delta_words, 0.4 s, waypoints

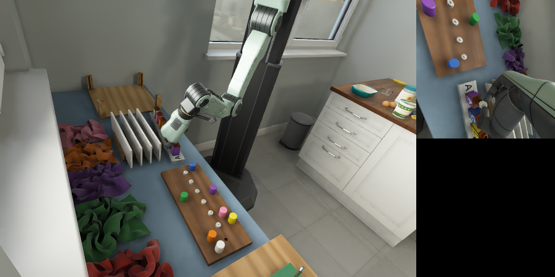R -41 616 809, -7 79 61, -57 47 -68, 3, tips 23 39 129, 25 69 131, 8 54 76, -14 52 68. Base. Camera 709, 10 58 81, 99 -17 0

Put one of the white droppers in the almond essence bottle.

R down 8 tipaway 0 close 2t501505498i501496498m500500500r500500500 B501500500
